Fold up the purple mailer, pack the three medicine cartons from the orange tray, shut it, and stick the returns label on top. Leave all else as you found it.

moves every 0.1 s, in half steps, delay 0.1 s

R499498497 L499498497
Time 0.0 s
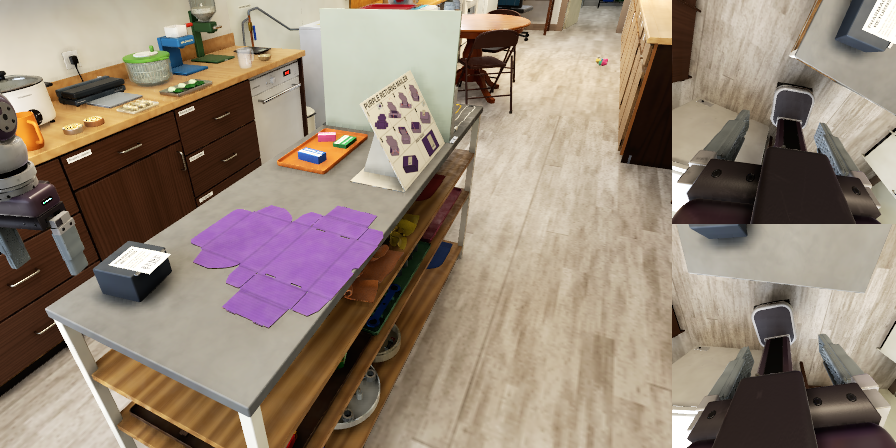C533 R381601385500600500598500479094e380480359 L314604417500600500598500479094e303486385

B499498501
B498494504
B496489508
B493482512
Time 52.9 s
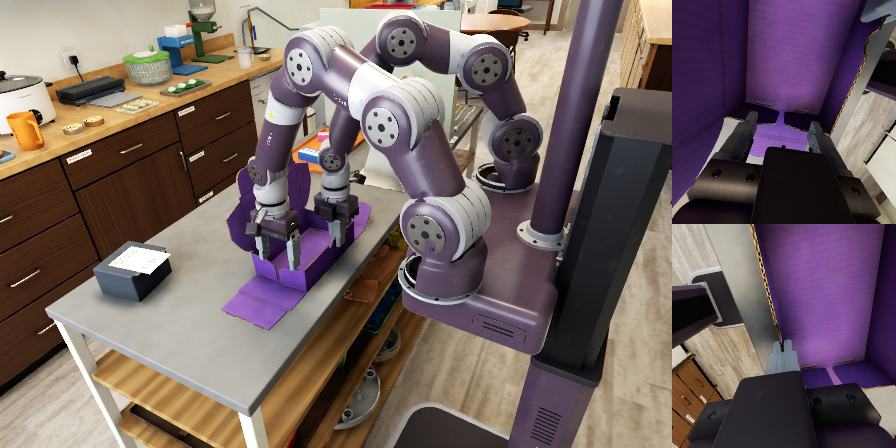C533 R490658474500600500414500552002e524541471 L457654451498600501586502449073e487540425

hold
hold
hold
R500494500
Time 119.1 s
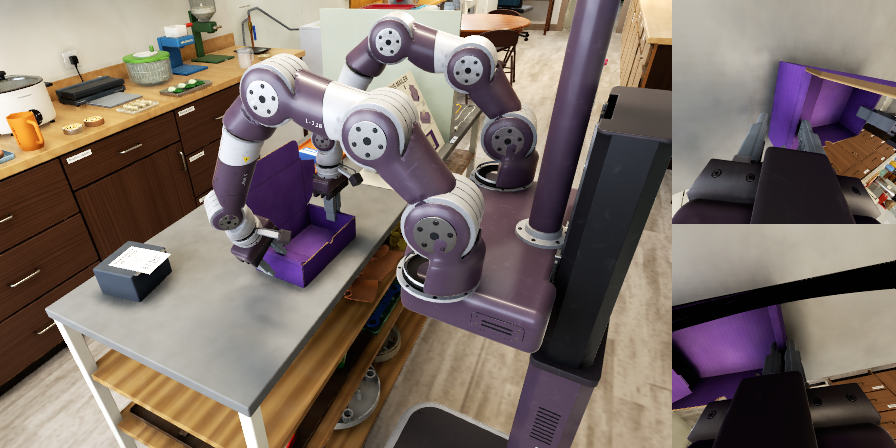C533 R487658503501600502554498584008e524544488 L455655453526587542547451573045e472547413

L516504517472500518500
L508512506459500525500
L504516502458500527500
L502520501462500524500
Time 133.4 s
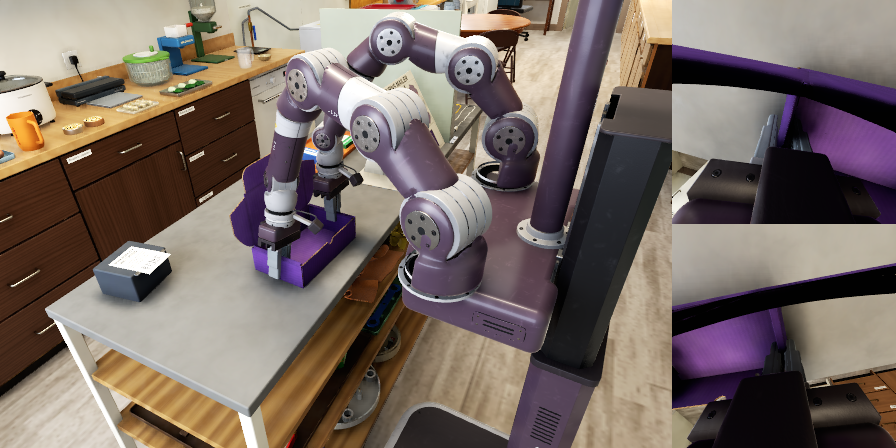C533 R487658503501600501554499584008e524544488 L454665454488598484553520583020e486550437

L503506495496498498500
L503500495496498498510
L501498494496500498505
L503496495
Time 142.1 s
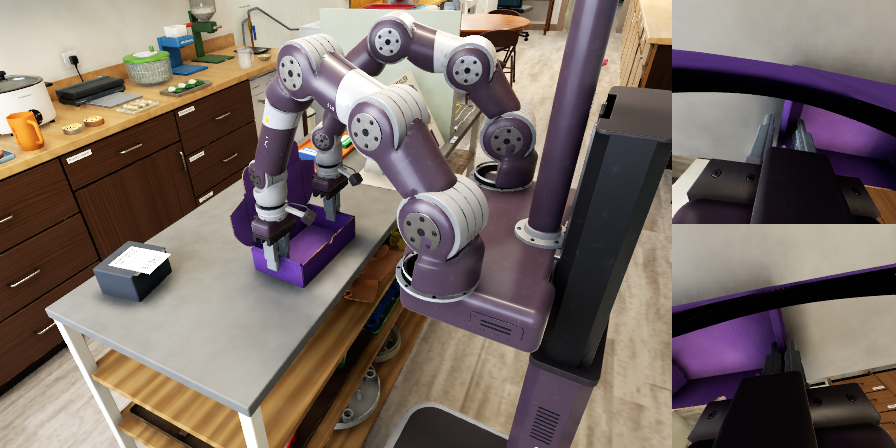C533 R487657503501600501554498584008e524544488 L455658454498600497554503584026e485543430

L500488496
hold
hold
L501500498500500500493
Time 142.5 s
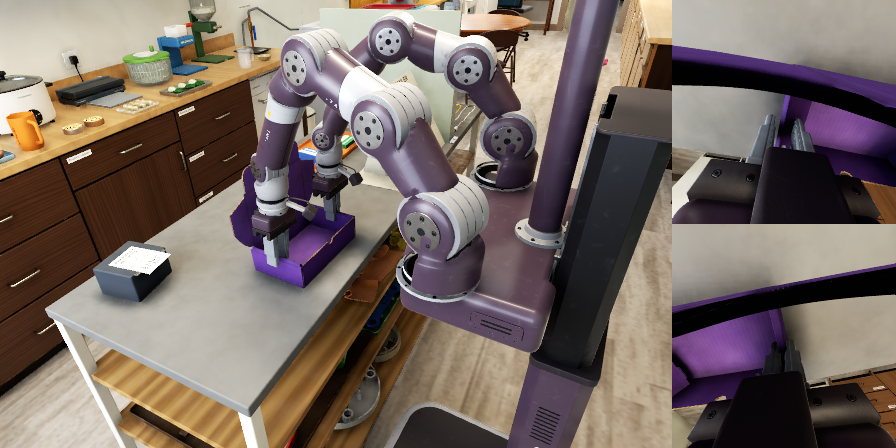C533 R487657503501600501554498584008e524544488 L455656454496600495554506584026e486541430

hold
L500500496499500502493
hold
L500498496498500499494
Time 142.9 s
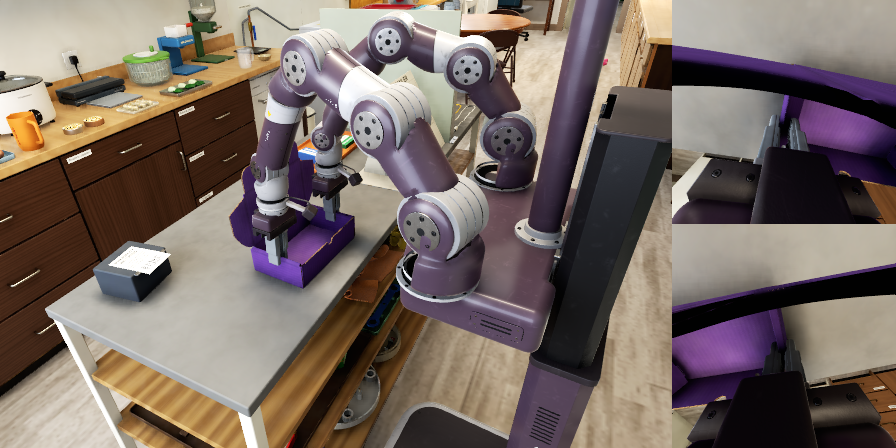C533 R487657503501600501554499584008e524544488 L455656455496600495554506584014e486541430

hold
L500500496499500502496
hold
L502498496497500501497
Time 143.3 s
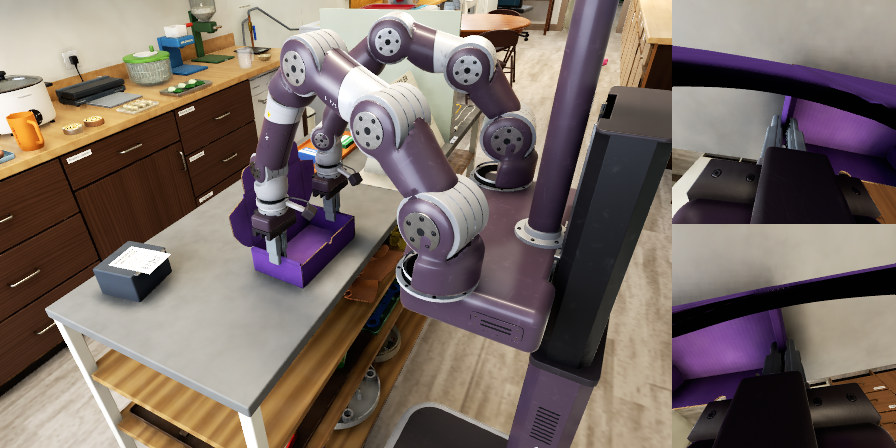C533 R487657503501600501554499584008e524544488 L455656455497600496554506584010e486541430

L500498496497500501497
hold
hold
hold
hold
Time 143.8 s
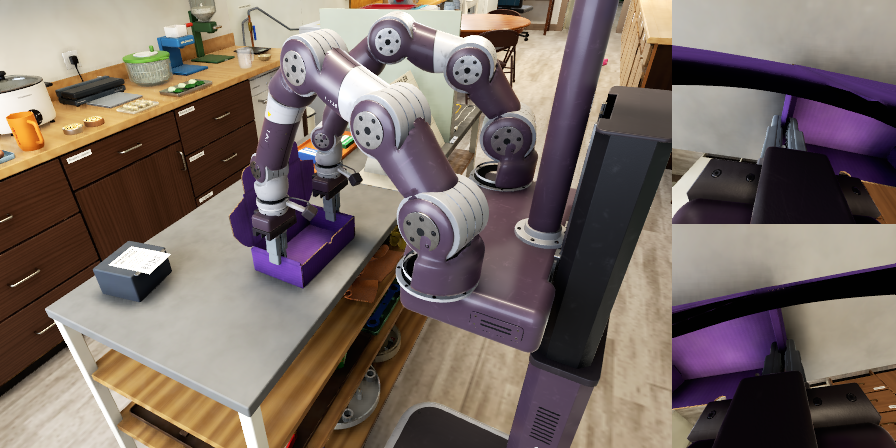C533 R487657503501600501554499584008e524544488 L455656455496600495554506584010e486541430

L500498496499500502510
L500498496499500502508
hold
L502500496498500499500
L502504496
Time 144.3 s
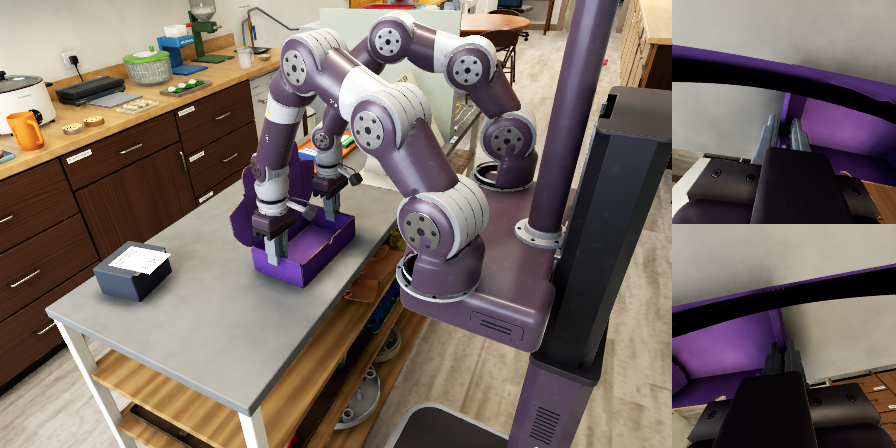C533 R487657503501600501554499584008e524544488 L455656454496600495554506584019e486541430

L502512496497500501500
L502514496
L501510498
hold
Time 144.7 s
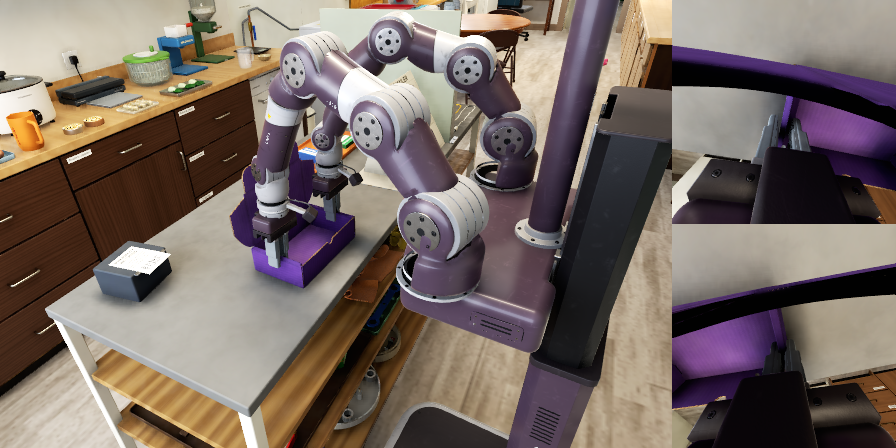C533 R487658503501600501554498584008e524544488 L455657454496600494554507584018e486543431

L501500498
L501498498499500502492
hold
L501498498500500500495
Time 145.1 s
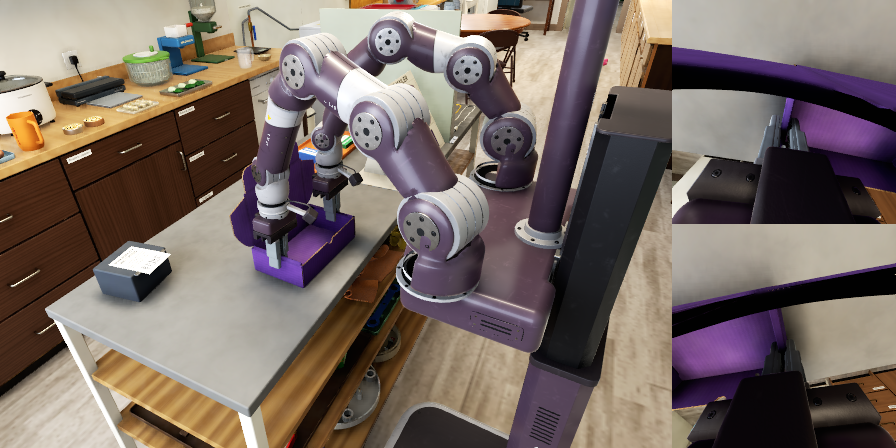C533 R487658503501600501554499584008e524544488 L455658454496600494554507584011e486543431

hold
hold
hold
L499498497497500501497
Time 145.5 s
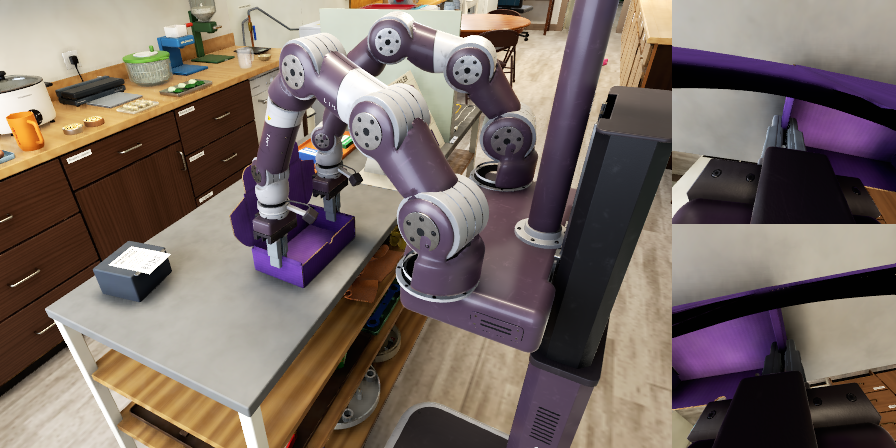C533 R487658503501600501554499584008e524544488 L455658454497600495554506584009e486543431

L499498497497500501497
L500498496498500504497
hold
L500500496496500503500
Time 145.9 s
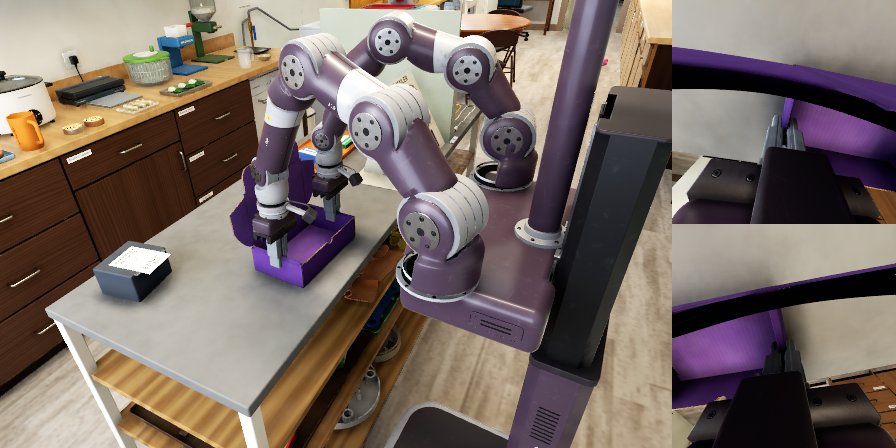C533 R487658503501600501554499584008e524544488 L455658454497600495554506584009e486543431

L499504497
L499506497
L498508495494500504500
L498512495494500504505
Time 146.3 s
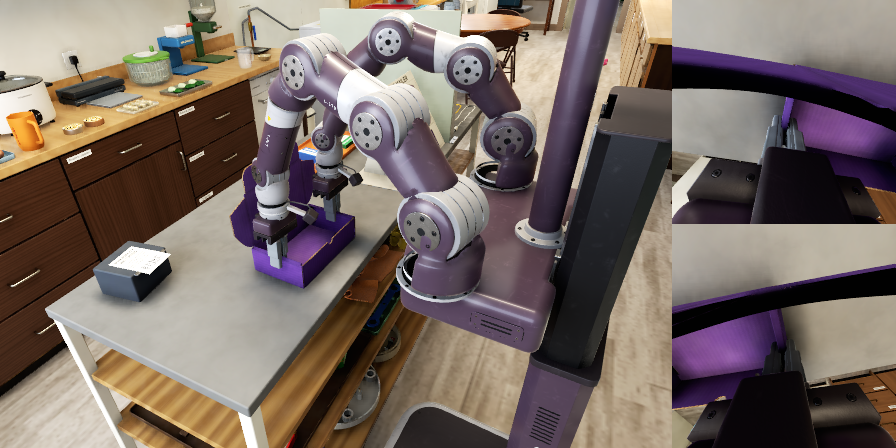C533 R487658503501600501554499584008e524544488 L455658454496600495554506584009e485543431

L498514495
L498518495
L498520495
L498524495
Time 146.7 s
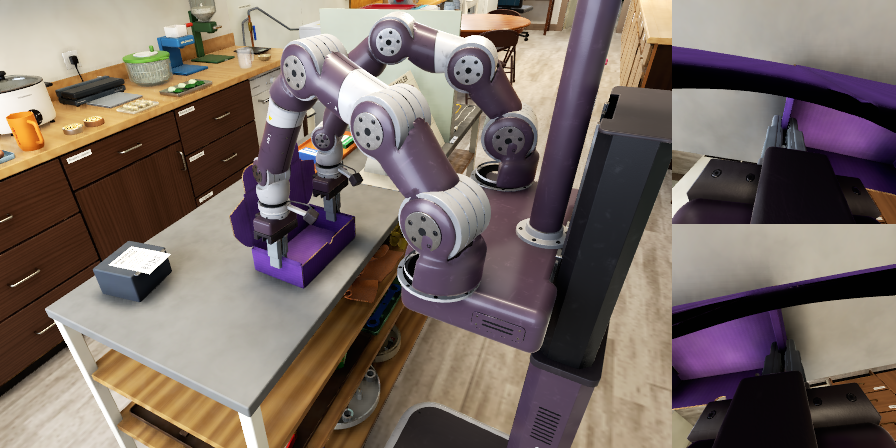C533 R487658503501600501554499584008e524544488 L455658454496600494554508584009e485544431

L498526495
L498528495497500501505
L498530495
L498532495
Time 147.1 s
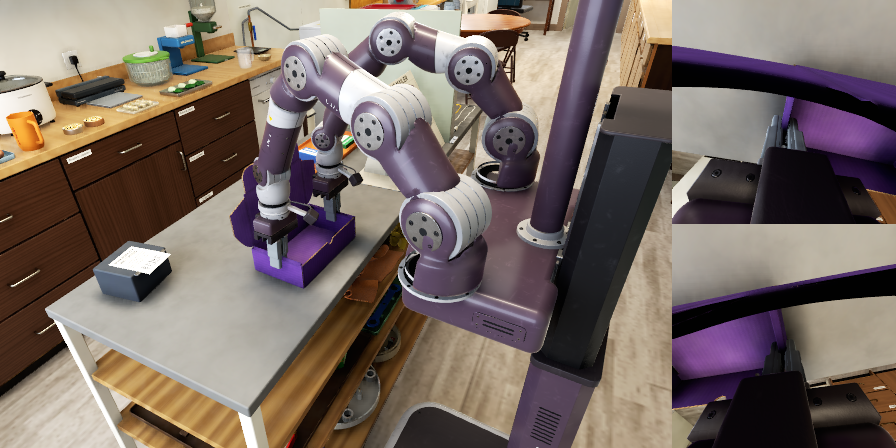C533 R487658503501600501554499584008e524544488 L455659454496600494554507584010e485544431

L499532493496500503505
L499532493
hold
L499532493
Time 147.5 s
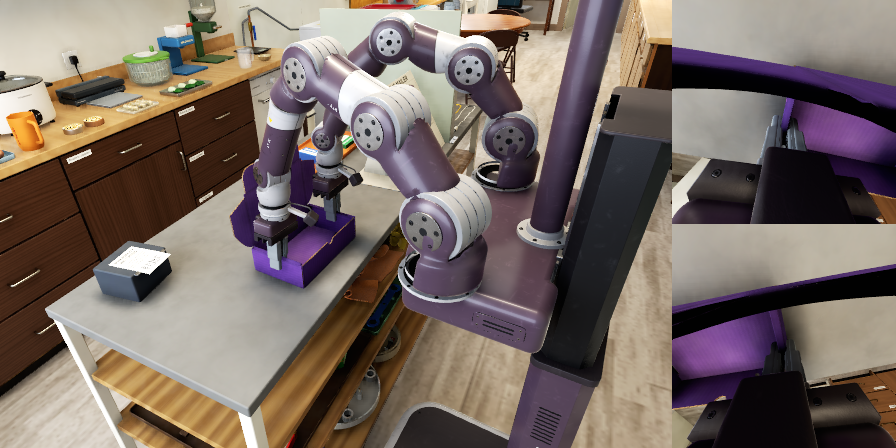C533 R487657503501600501554499584008e524544488 L455659454495600494554508584010e485545432

L499534493
hold
hold
hold
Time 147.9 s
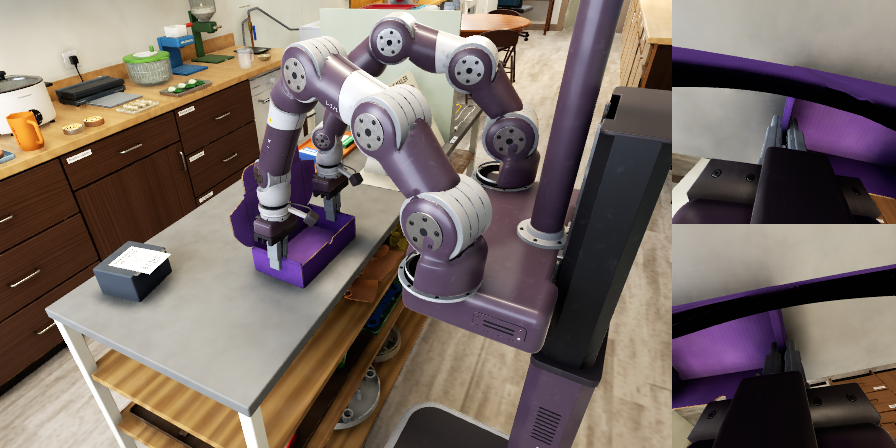C533 R487657503501600501554499584008e524544488 L455660454495600494554508584010e485545432

L501530494496498500507
L501526494
L500520496
L500516496498500499510
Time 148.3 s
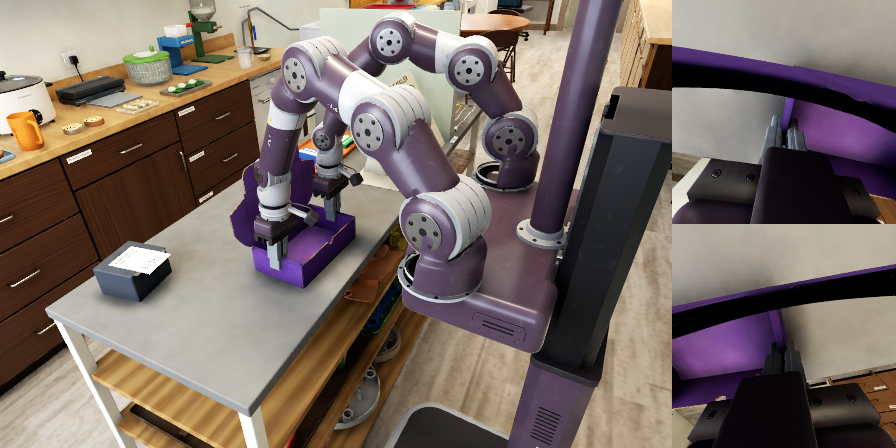C533 R487658503501600501554499584008e524544488 L455660454494600493554509584011e485545432

hold
L501502498
hold
hold
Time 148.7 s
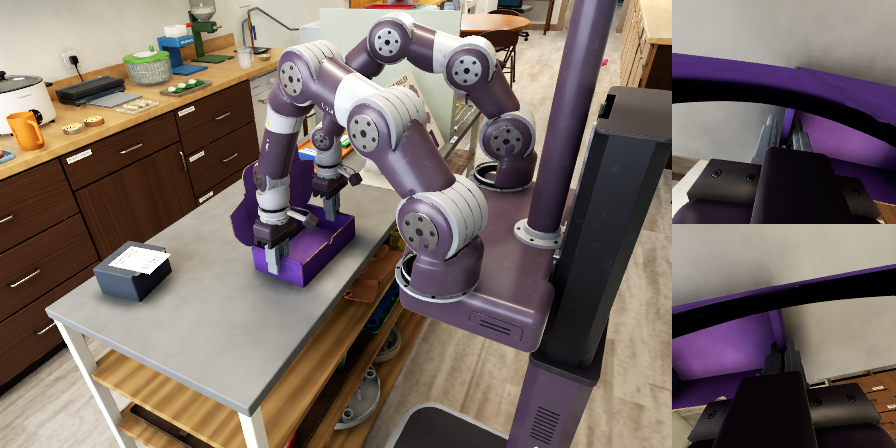C533 R487658503501600502553498585008e524544488 L455662454495600493554509584021e485546432

hold
hold
hold
L500500496495500502500
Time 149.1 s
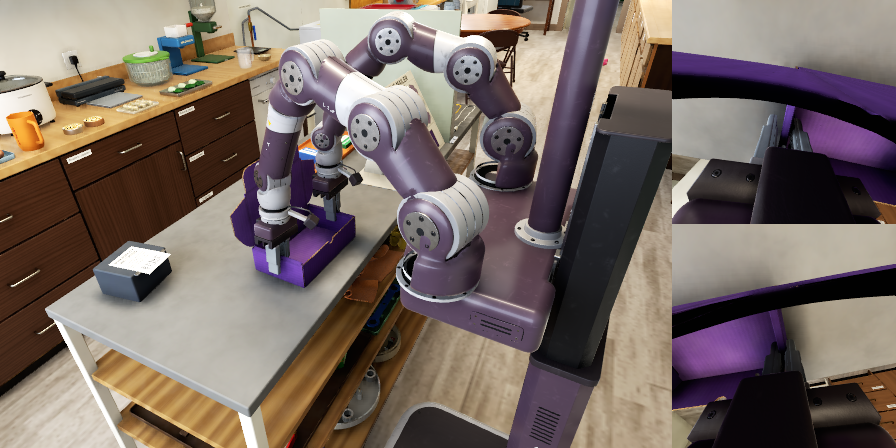C533 R487657503501600501553498585008e524544488 L455662454495600493554509584021e485546432

L500502496491500505500
L500504496493500506500
L499506493493500506500
L497508492
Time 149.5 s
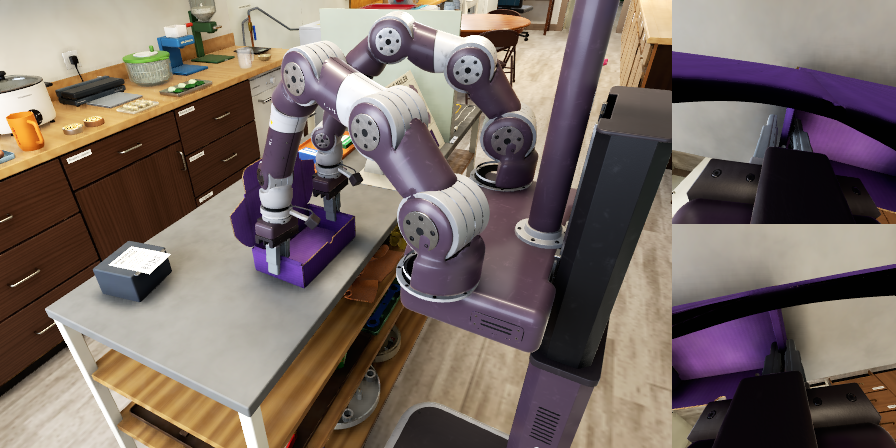C533 R487657503501600501554498584008e524544488 L455662454492599488553514584021e486546434

L498510490
L496510489
L496512489
L496514489
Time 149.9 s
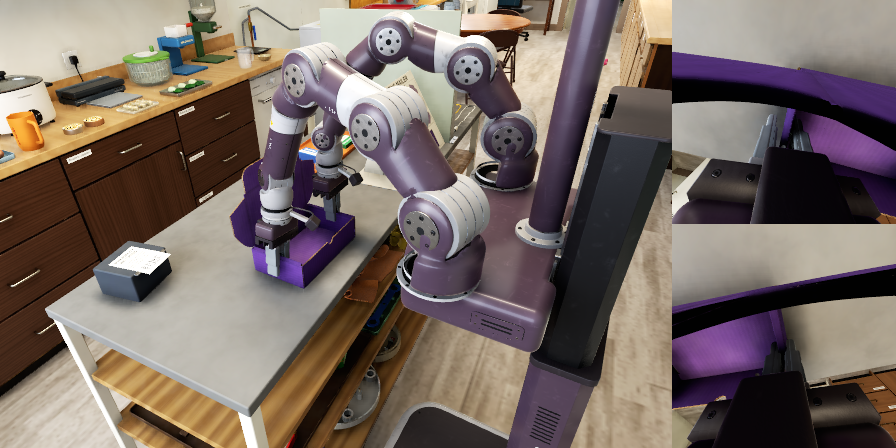C533 R487657503501600501554499584008e524544488 L454663453491599488553515583022e485547434

L497514488
hold
hold
hold
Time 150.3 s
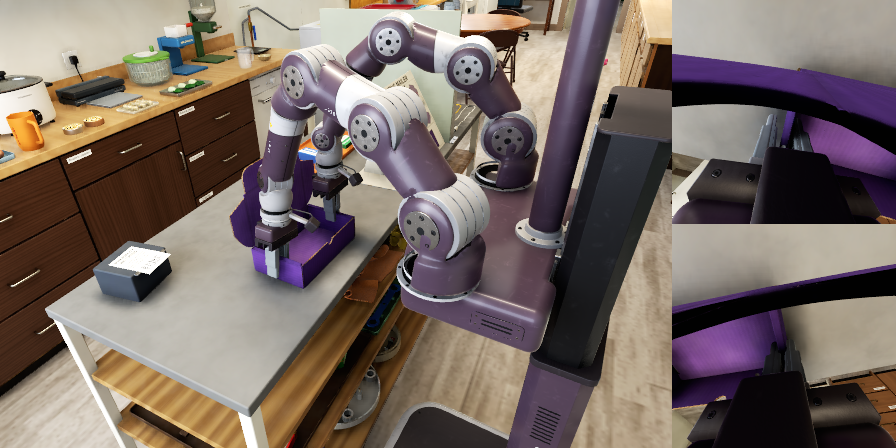C533 R487658503501600501554499584008e524544488 L454664453492599488553515583022e485548434

L498512490
L498516490
L499518488
L500516491
L500514491
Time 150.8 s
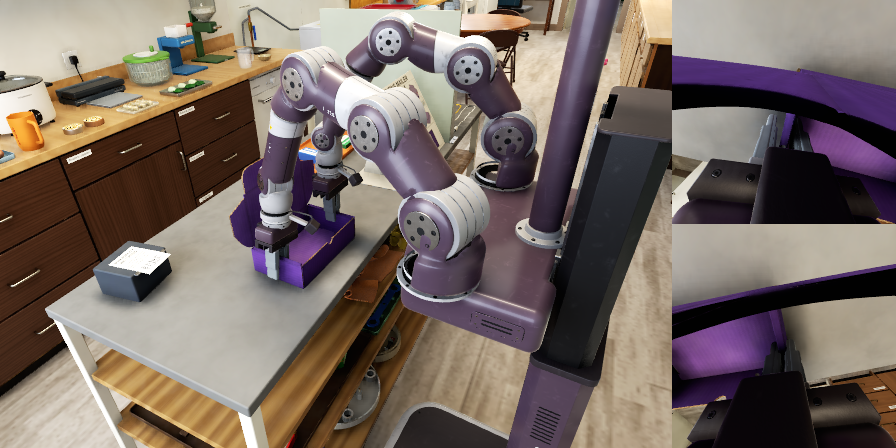C533 R487658503501600501554499584008e524544488 L454665453492599488553514584022e484549434

L500512491
L500510491
hold
hold
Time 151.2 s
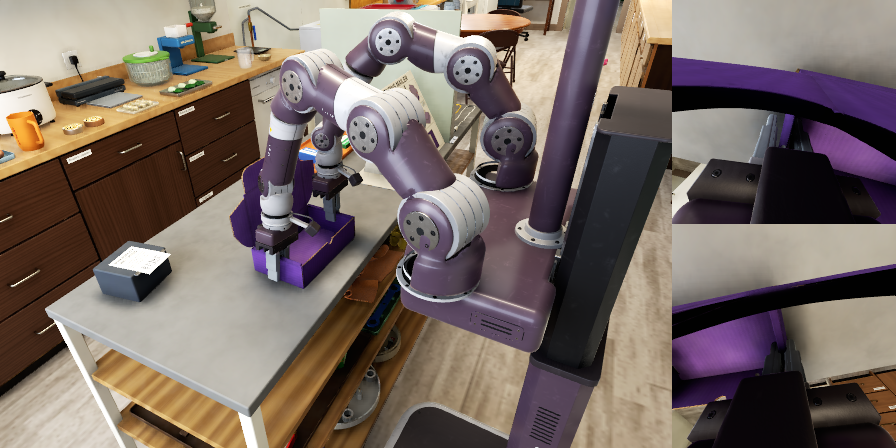C533 R487658503501600501554499584008e524544488 L454666453492599488553515583022e484550435

hold
L501506494501500498500
L501508494504500497500
L503508495504500497500
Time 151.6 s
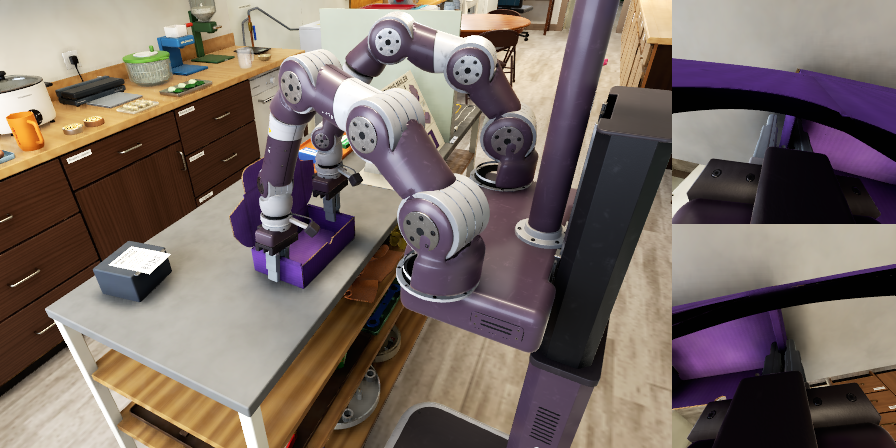C533 R487658503501600501553499584008e524544488 L454667453493599489553513584021e484550435

L502508496504500497500
L502506496
L503502499501500498500
L504500500503500499500
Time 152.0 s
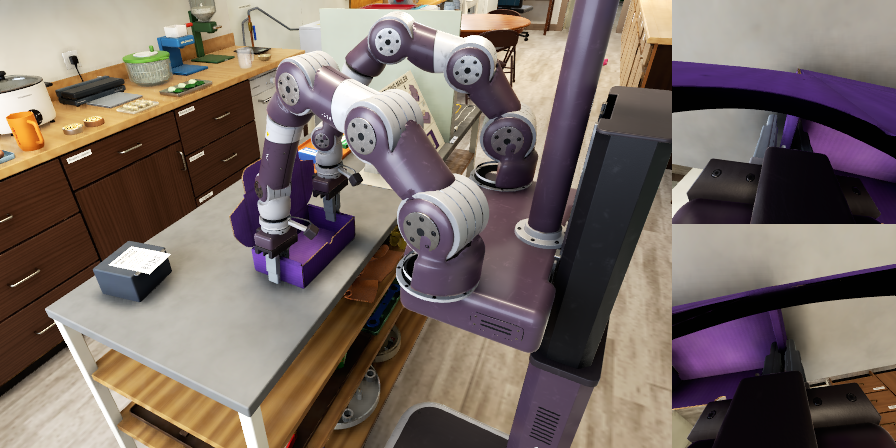C533 R487658503501600501553499585008e524544488 L454668453495600492553509584021e483550434

L504500502504500497509
hold
hold
hold
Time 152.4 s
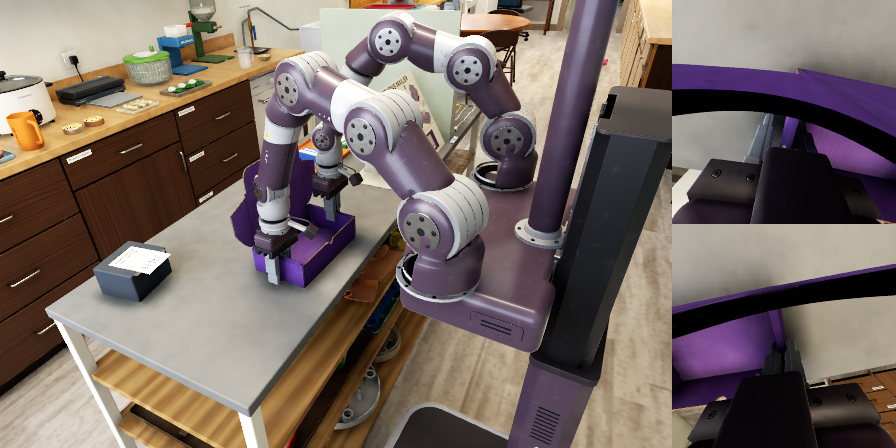C533 R487658503501600502553498584008e524544488 L455668454496600494553507584030e482550433

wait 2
L498492495496504505512
L494486490490508511524
L494480490487512514500
L494476490483516516512
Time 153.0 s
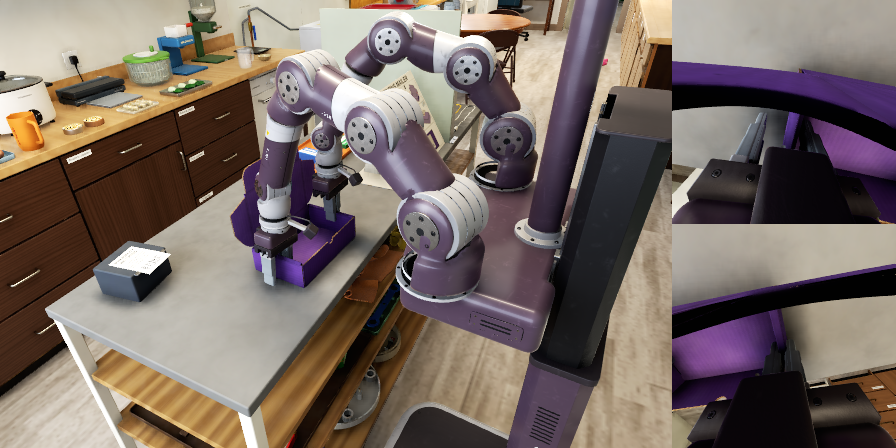C533 R487658503501600502554498584008e524544488 L454667453493599491556512582054e484549434

L494468490482516518500
L494464493482516518500
L495462497482516518500
L497464501483514516500
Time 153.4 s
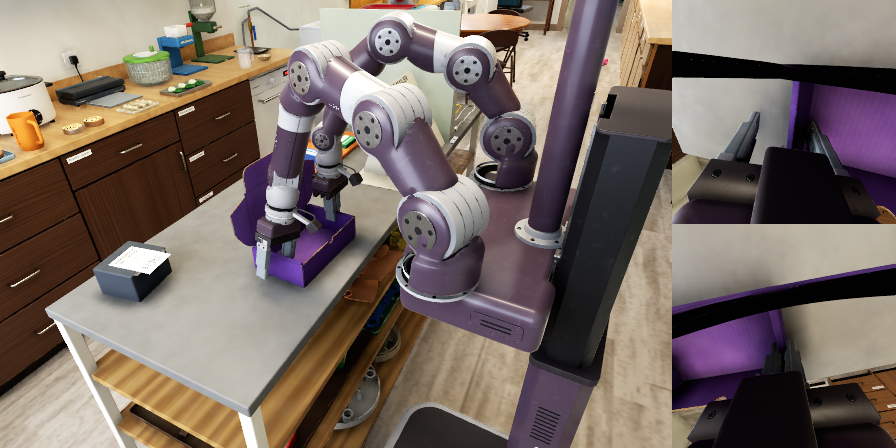C533 R487658503501600501554498584008e524544488 L452661451479596481562528573066e489546435

L499470502487512514500
L500476500490508511500
L499484497495504506500
hold
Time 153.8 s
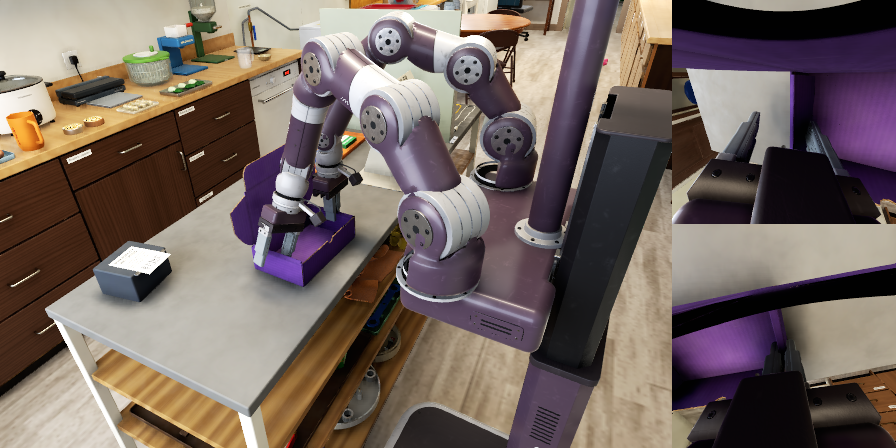C533 R487657503501600501554499584008e524544488 L452654452467591474564541564067e494544437

hold
L502500496
L501500498497504501500
L502500501496518500500
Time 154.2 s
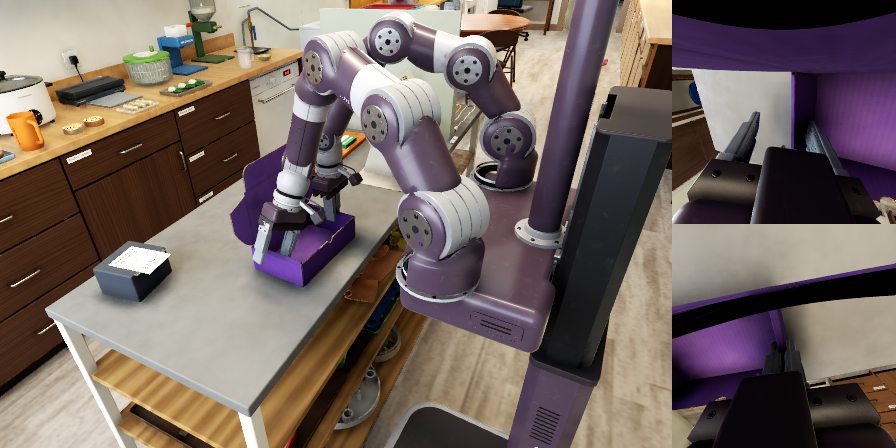C533 R487658503501600501554499584008e524544488 L451654452466590474565542563067e494543437

L502500505494534499500
L502502510490552498500
L502502514487564498500
L504502515487574500500
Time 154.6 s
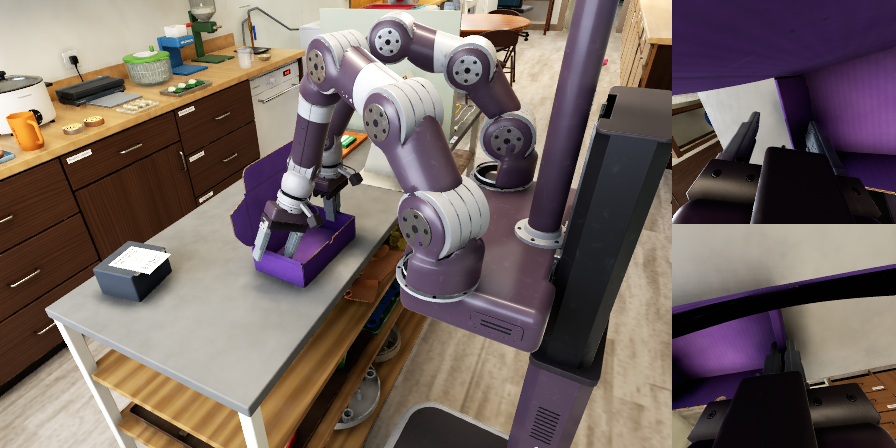C533 R487658503501600501553498585008e524544488 L451654454460589480580545540067e496543437

L508504515485580499500
L513504515486578498500
L515504511487570498500
L513504506489554499500
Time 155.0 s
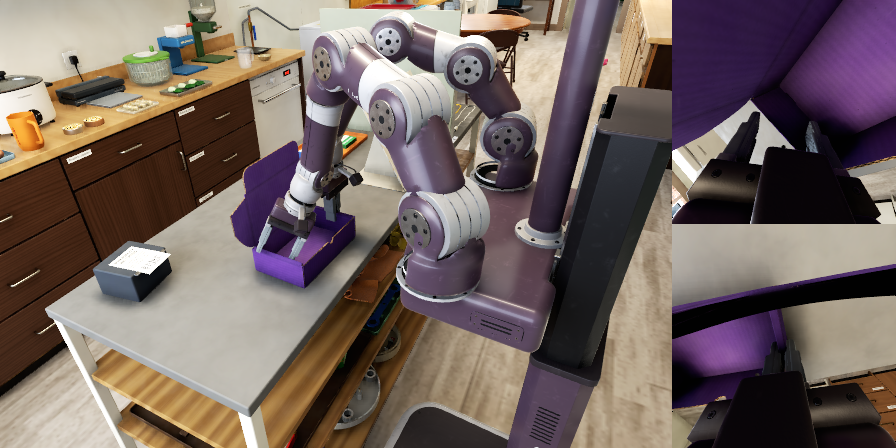C533 R487658503501600501553498585008e524544488 L453655458453588496588546487066e498542436

L510504502492538498500
L504502500496522498500
L504502497498508499500
hold
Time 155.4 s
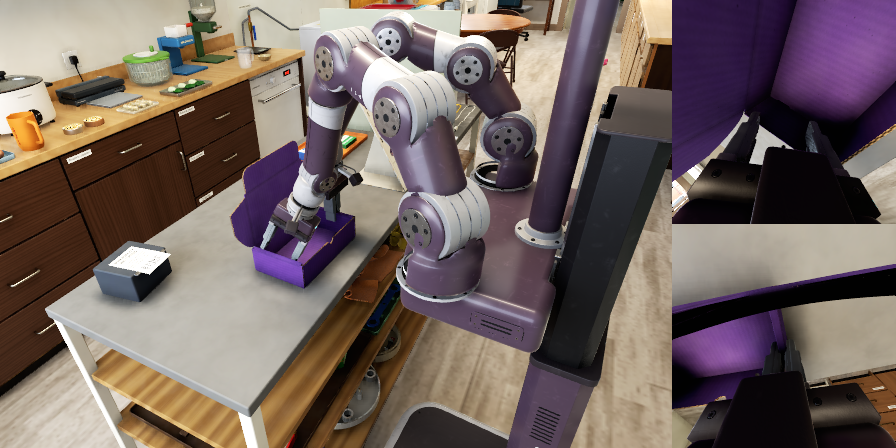C533 R487658503501600501553499585008e524544488 L454655460454588504582545464066e499541434

hold
L499500493
L497500492
L497502492
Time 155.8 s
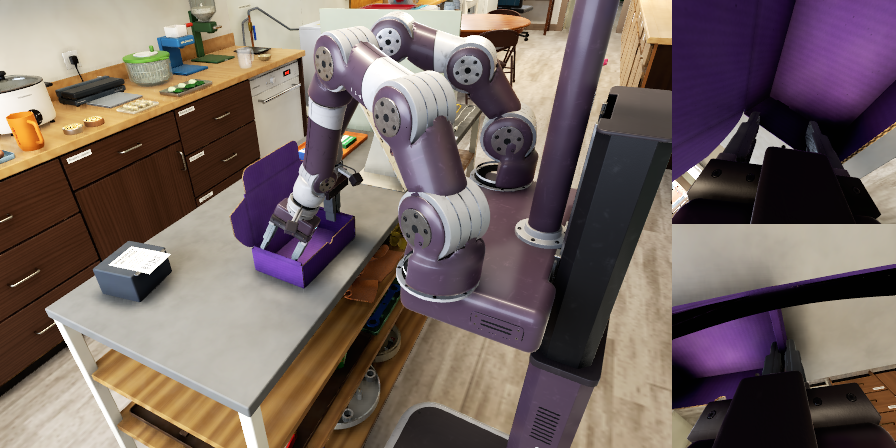C533 R487658503501600501554499584008e524544488 L454655460454589504582545464066e499541433

L498502490
hold
hold
hold
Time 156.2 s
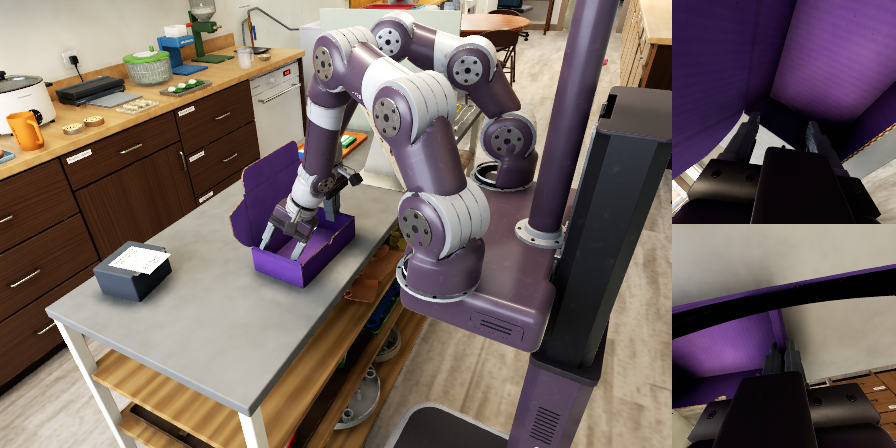C533 R487658503501600501554499584008e524544488 L454655459454589504582545465066e499541433

hold
hold
hold
hold
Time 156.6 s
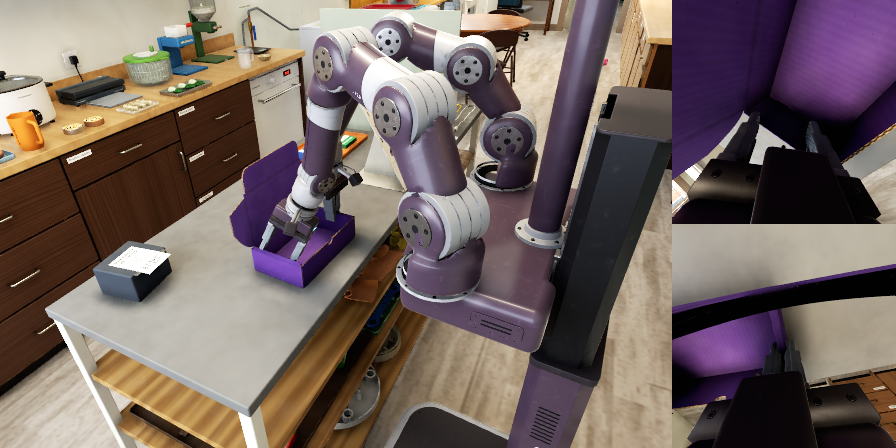C533 R487658503501600501554499584008e524544488 L454655459454589504582545465066e499542433

L500500491495500502500
L498500490492502503500
L498500490491502505500
L499500488
